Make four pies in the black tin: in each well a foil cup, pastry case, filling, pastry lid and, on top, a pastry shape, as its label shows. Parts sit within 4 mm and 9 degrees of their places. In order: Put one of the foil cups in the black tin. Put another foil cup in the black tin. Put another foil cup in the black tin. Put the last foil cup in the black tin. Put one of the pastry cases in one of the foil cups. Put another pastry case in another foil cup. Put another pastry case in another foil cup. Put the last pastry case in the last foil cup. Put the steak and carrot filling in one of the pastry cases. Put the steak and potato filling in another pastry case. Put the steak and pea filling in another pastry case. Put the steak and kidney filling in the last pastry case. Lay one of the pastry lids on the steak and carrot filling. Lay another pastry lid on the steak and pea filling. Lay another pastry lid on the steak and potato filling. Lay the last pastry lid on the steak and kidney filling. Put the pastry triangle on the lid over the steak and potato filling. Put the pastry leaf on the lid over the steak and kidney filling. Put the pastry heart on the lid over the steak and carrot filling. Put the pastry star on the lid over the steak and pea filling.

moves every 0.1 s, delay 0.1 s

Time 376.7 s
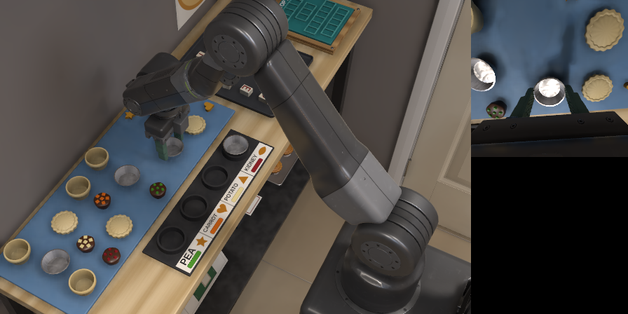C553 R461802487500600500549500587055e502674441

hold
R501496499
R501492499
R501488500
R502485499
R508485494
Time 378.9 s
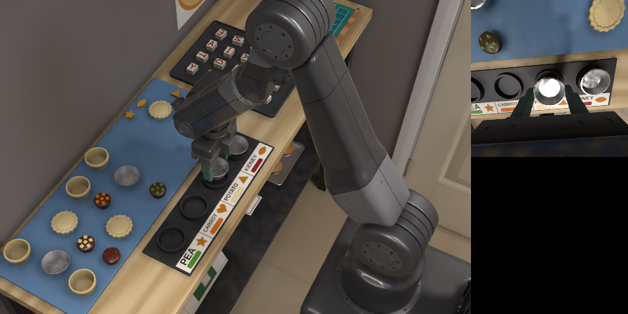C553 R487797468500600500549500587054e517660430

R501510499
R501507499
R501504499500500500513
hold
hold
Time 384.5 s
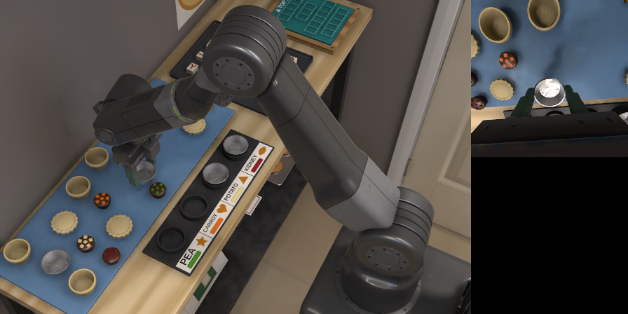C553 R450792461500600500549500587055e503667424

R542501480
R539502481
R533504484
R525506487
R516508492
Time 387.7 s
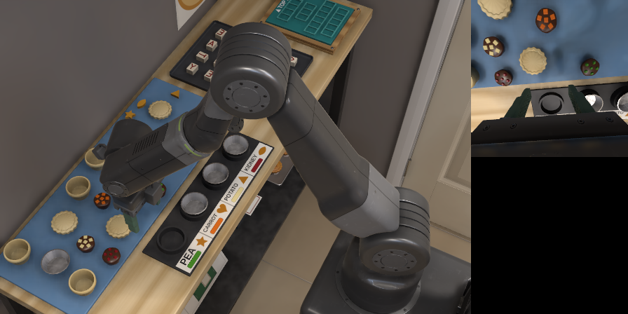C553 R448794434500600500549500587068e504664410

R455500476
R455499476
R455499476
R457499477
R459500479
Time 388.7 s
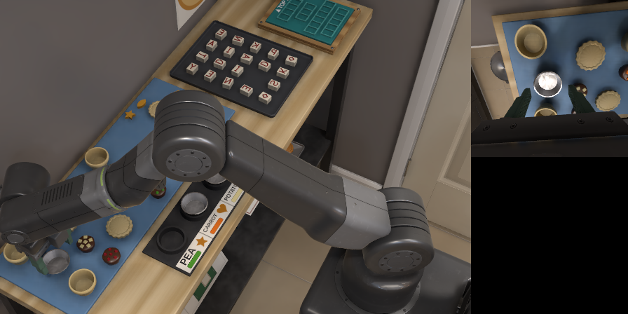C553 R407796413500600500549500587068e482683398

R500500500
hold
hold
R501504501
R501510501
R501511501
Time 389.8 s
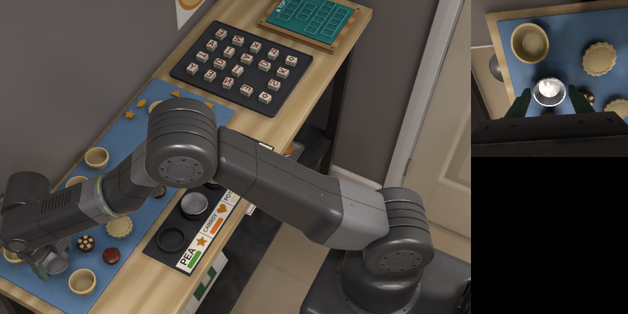C553 R407803413500600500549500587068e479687398

R501499500500500500486
hold
R501499501
hold
hold
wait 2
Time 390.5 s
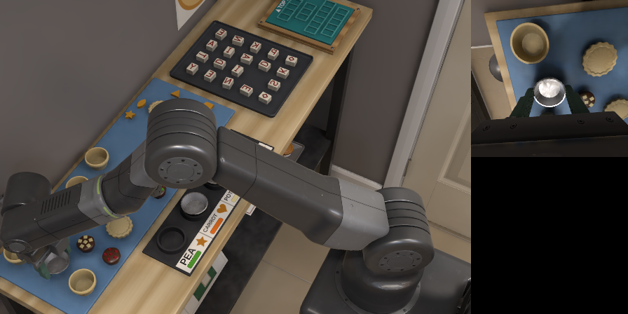C553 R407803413500600500549500587055e479688398

hold
R501493500
R501486500
R501479500
R504476501
R514478504
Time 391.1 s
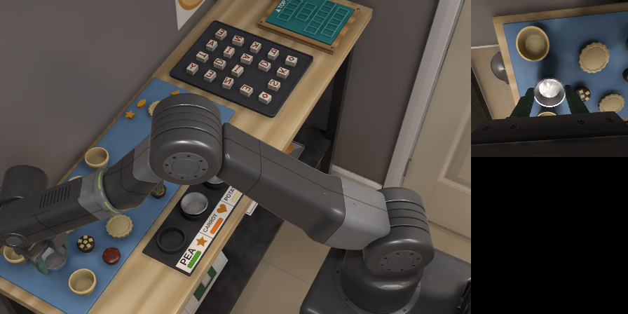C553 R407796413500600500549500587055e481685398

R528484507
R541490511
R549495513
R552498514
R553499514
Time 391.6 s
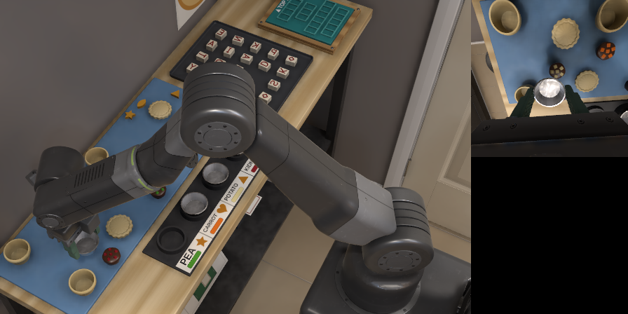C553 R426790418500600500549500587055e492672400

R553499514
R552499513
R550501513
R547504512
R539508510
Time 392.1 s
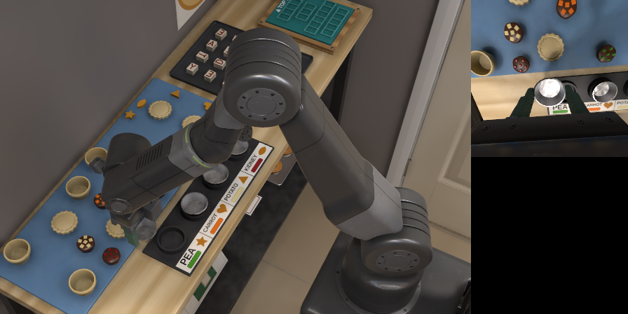C553 R454791425500600500549500587055e507661404

R529512508
R516513504
R507510502
R503506500
hold
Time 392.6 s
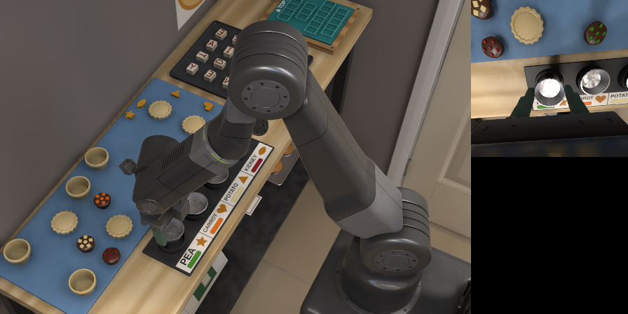C553 R464797428500600500549500587055e509660406

R501499500
hold
R501500500
R500505500
R500510500
R501511500
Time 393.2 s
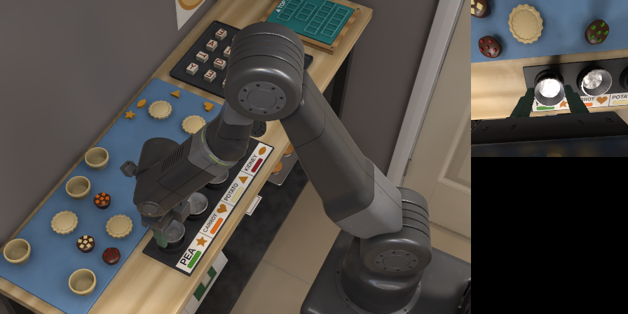C553 R464799428500600500549500587055e508660407

R502510500
R501507500
R501504500500500501512
hold
R501500500
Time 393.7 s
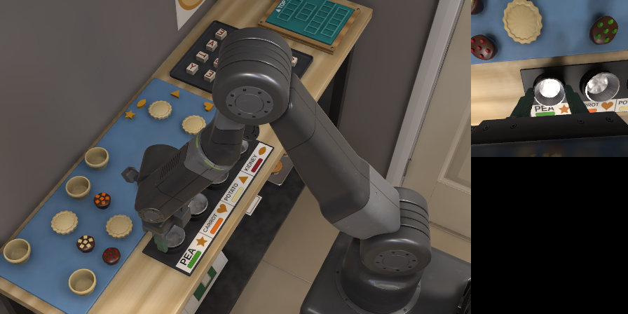C553 R464803428500600500549500587055e504663407

hold
hold
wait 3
R501493500
R501486500
R497483497
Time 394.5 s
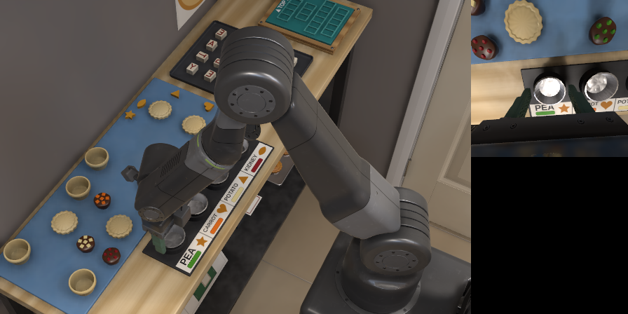C553 R464801428499600500549500587067e505662407

R492483494
R482486488
R473489482
R465494477
R461497475
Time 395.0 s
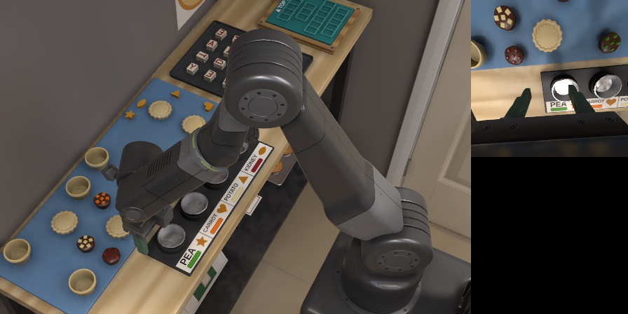C553 R454794422499600500549500587067e507660403

R460499474
R461499474500500500500
R462500475
R464501476
R470502480
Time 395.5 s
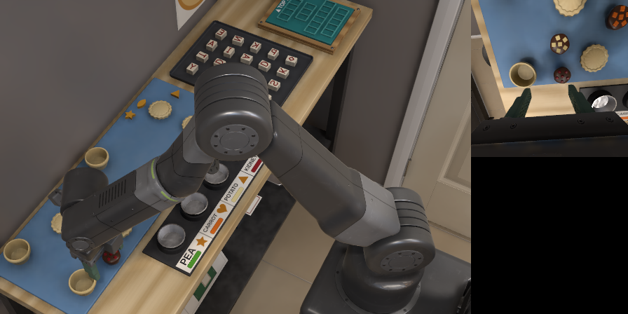C553 R432794408500600500549499587067e497668396

R477503485
R486504491
R492504494
hold
R500500500
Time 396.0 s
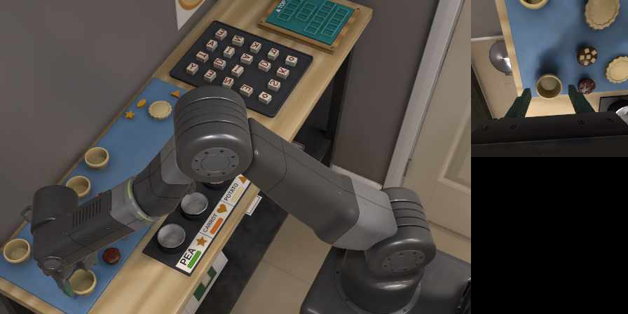C553 R422796401500600500549500587067e490675392

hold
hold
R501506501
R501512501
R501511500
R501506500
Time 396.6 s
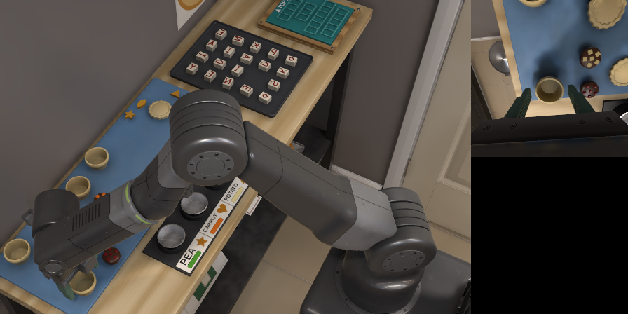C553 R422800401500600500549500587067e489676392

hold
hold
R502499501500500500479
hold
R501499500
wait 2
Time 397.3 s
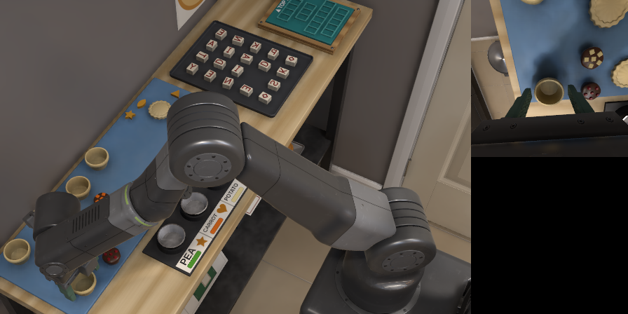C553 R422801401500600500549500587055e488677392

hold
hold
hold
hold
R501495501
R501490501
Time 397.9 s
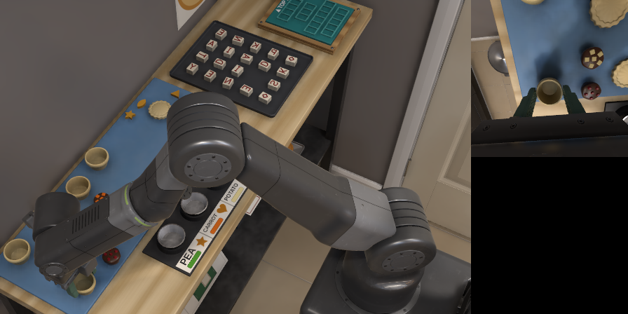C553 R422801401500600500549500587048e488677392

R501484500
R503481501
R512482507
R523485514
R534490521
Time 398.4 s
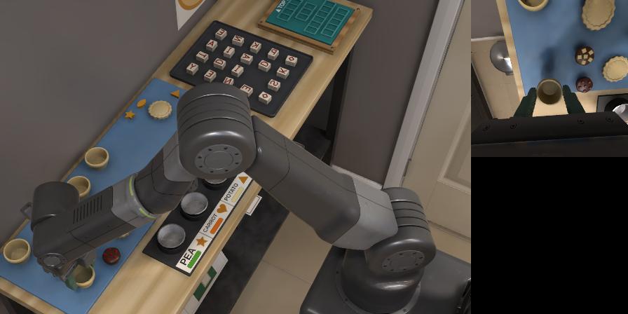C553 R424793403500600500549500587047e492672393

R542495526
R547498529
R547499530
R546499529
R543500527
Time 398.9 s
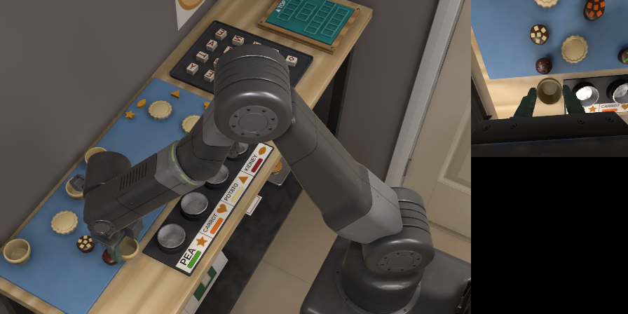C553 R446791416500600500549500587047e505662400

R537503522
R529505517
R519506511
R511506507
R505504503
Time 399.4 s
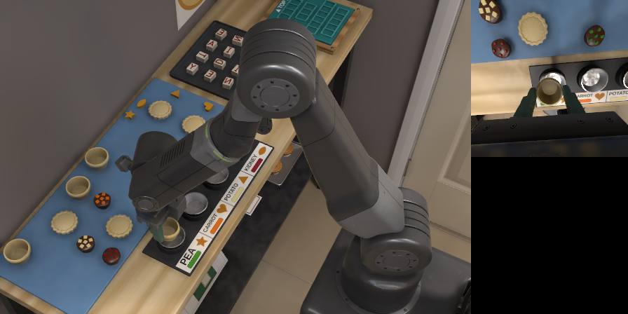C553 R463793427500600500549500587047e512658406

hold
hold
hold
R501505500
R501511500
R501513500
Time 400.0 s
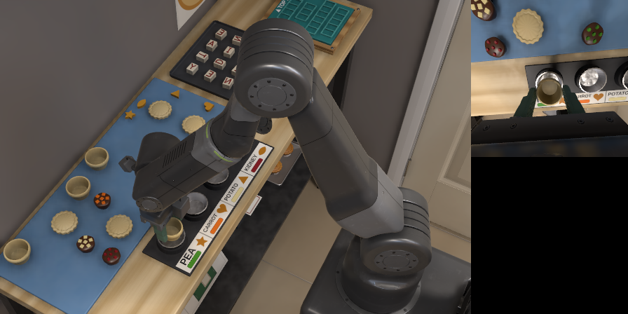C553 R464795428500600500549500587047e510659406

R501512500
R501508500
R501504500500500500519
R501501500
R501500500
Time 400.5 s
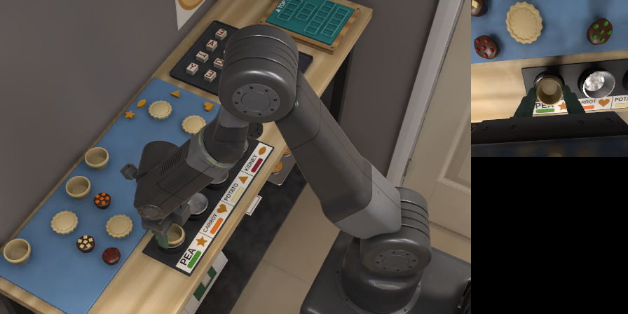C553 R464800428500600500549500587047e506662407

hold
hold
hold
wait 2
R501493500
R500486500
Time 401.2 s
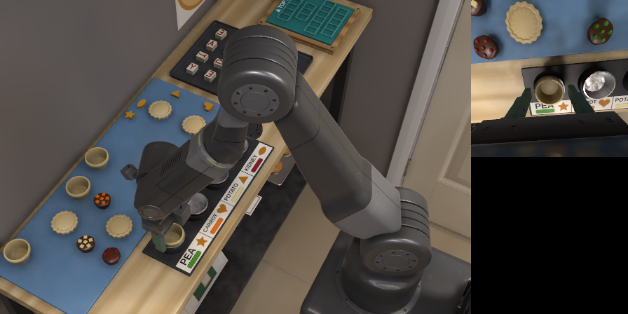C553 R464800428500600500549500587066e506662407

R494485499
R485487497
R472491496500500501500
R462495495
R455497495501499501500
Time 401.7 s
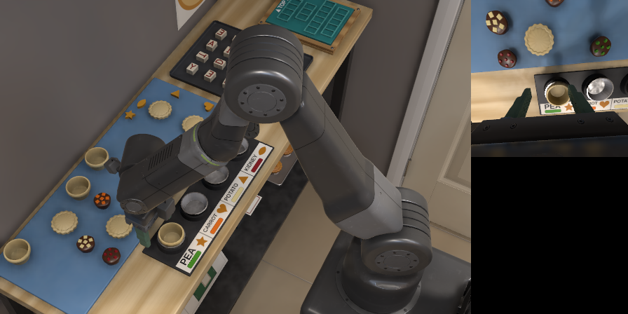C553 R455794427499600500549500587066e508660406

R451499494
R450499494500500502500
R450499494
R450499493501500502500
R450500493
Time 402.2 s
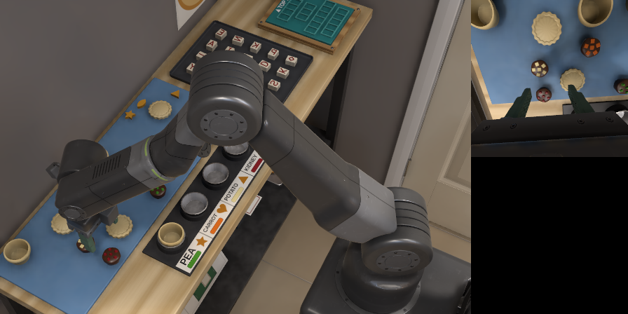C553 R427793424498600501548500588066e495670404

R450499494501500502500
R450499494
R451499494500500502500
R454500495
R462502496501500502500
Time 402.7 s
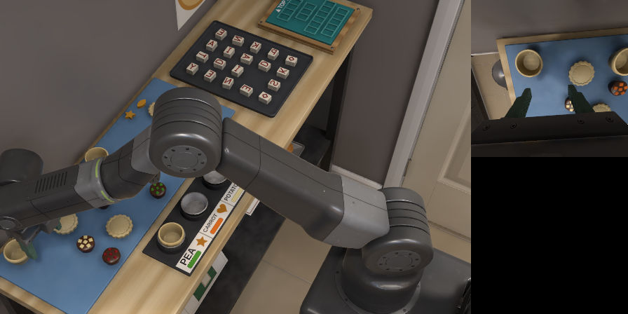C553 R399793420496600503548500588066e481685401

R471503496
R481503497
R489504499
R496503500500500501500
hold
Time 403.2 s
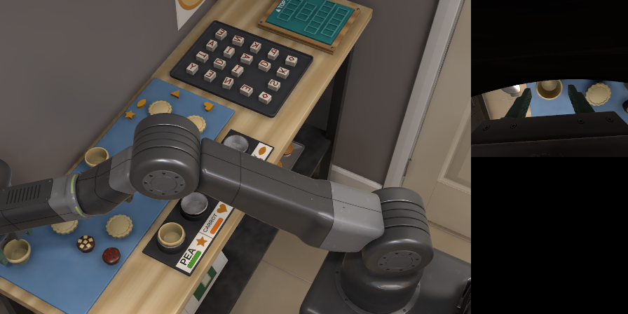C553 R387796419495600504548500588066e473698400

hold
hold
hold
R501505500
R502511500
R502511500
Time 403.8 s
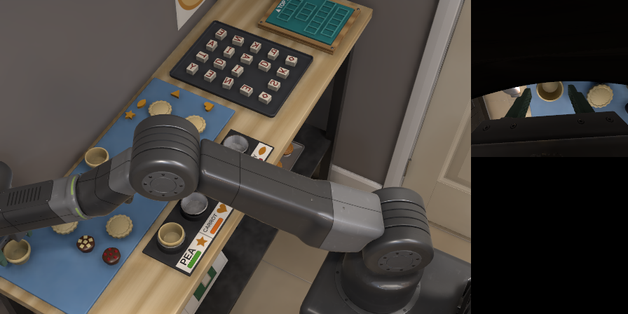C553 R386798419494600504548500588066e472698400

R501506501
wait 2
R502499500500500500479
hold
R501499500
hold
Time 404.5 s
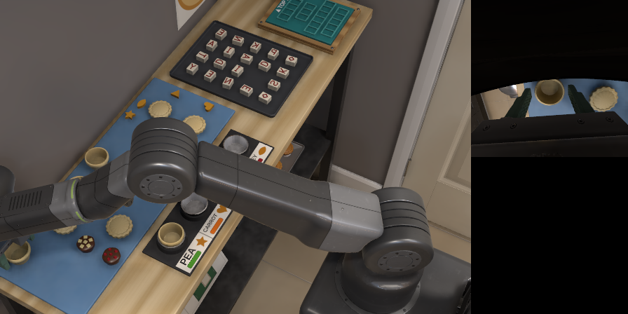C553 R387801419494600504548500588066e471700400

hold
hold
hold
hold
hold
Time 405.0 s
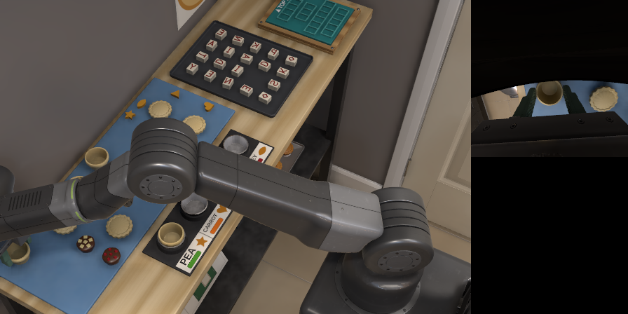C553 R387801419494600504548500588048e471700400

hold
R501496500
R501492500
R501487500
R503484501
R510481503
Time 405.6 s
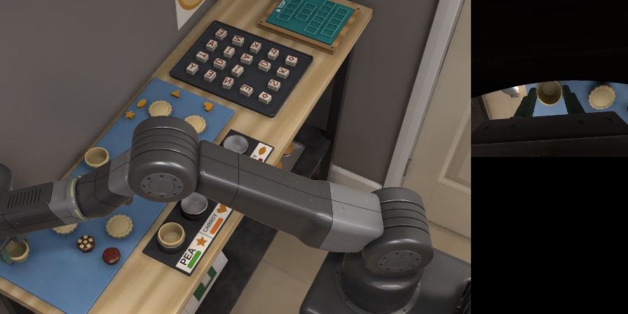C553 R386798418494600504548500588047e472699400

R519481506
R531485511
R542491515
R549495517
R552498517
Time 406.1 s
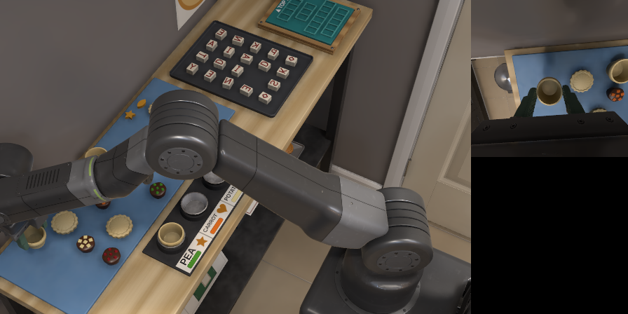C553 R399790423494600504548500588047e481685402

R553499517
R553499518
R553499518
R553499518
R552499517
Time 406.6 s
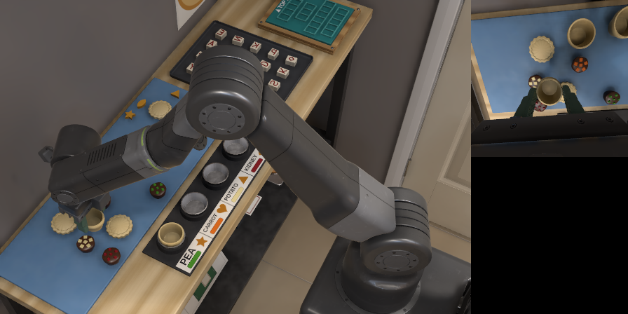C553 R428790432494600503548500588047e496669407

R552500517
R552500517
R552499517
R551500517
R548501516
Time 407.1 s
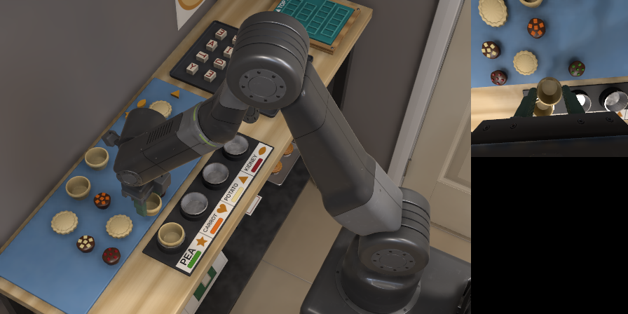C553 R456790442494600503548500588047e511659412

R540503513
R531505510
R519507506
R508508502
R502506500
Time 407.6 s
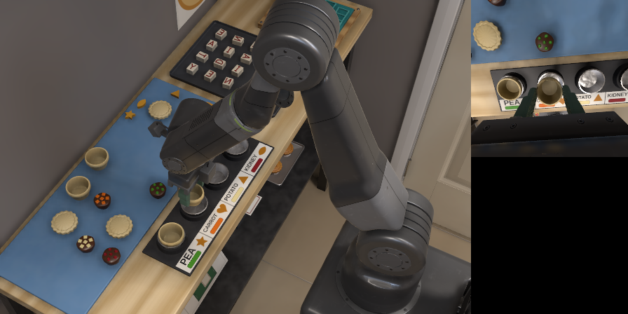C553 R475792448494600503548500588047e518656416

hold
hold
hold
R501505500
R501511500
R501513499
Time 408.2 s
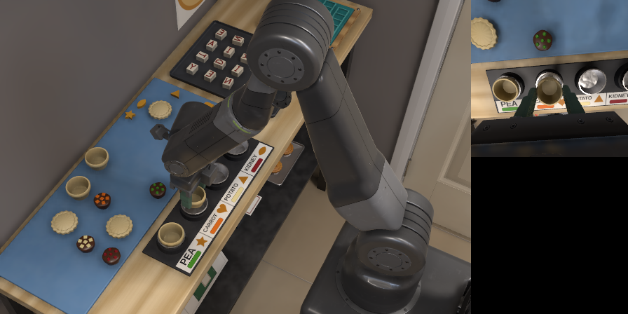C553 R476795448494600504548500588047e516657417

R501511499
R500508500
R501504500500500501520
R501501500
R501500500
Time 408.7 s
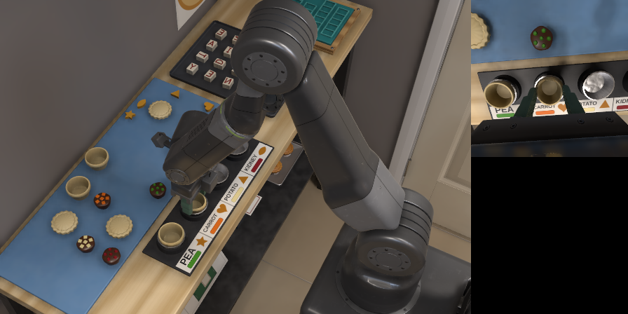C553 R476800448494600503548500588047e512660418

hold
hold
hold
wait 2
R501493499
R500486500
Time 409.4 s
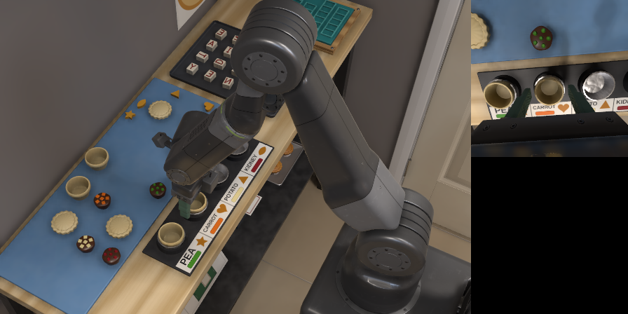C553 R476800448493600503548500588067e511660418

R493485501
R485487502500500499500
R474491504
R464495506499500499500
R457497507
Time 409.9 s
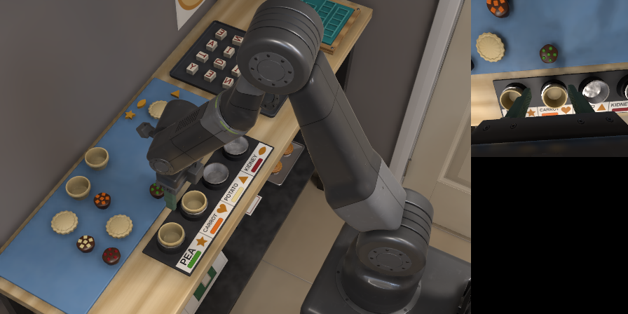C553 R467794450494600503548500588067e513658417

R453499507499500499500
R452499507499500499500
R452499508499500499500
R452499508500500499500
R452500507500500499500
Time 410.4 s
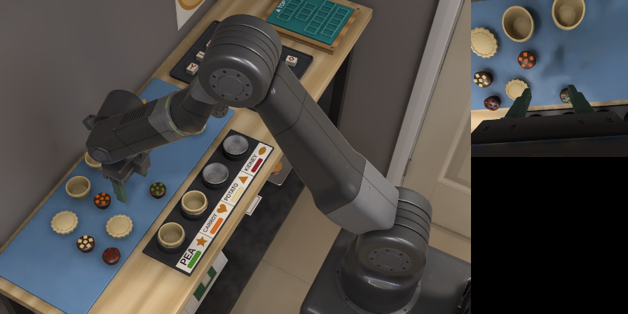C553 R440793454497600501548500587067e500668419

R453500507
R456500508499500500500
R463501506499500499500
R471503505
R481504503
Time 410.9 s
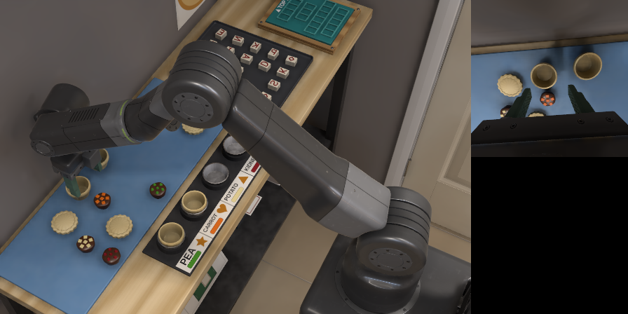C553 R416794458500600500548500588067e486682422

R490505502
hold
hold
R501499500
hold
R501501500
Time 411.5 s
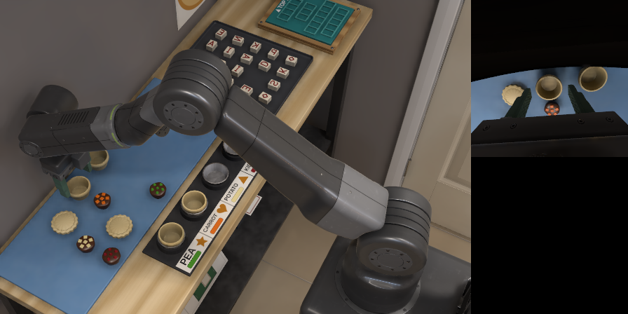C553 R412796459499600500548500588067e482687423

R501506500
R501511499
R501510499
R501506500
hold
